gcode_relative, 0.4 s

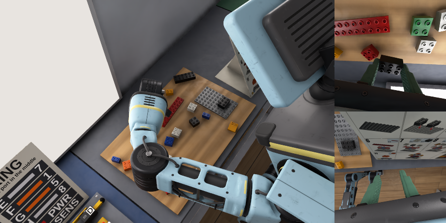R 363 -298 937, 0 0 -100, 16 -99 0, 41. L 650 115 795, 30 -7 -95, 23 97 0, 47. Base. Camera 154 535 1741, 37 -41 -83, -79 -61 -6

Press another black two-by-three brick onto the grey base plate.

T2 G91 G1 X-50.5 Y-76.6 Z4.5 A0.0 B0.2 C4.1 S36.5
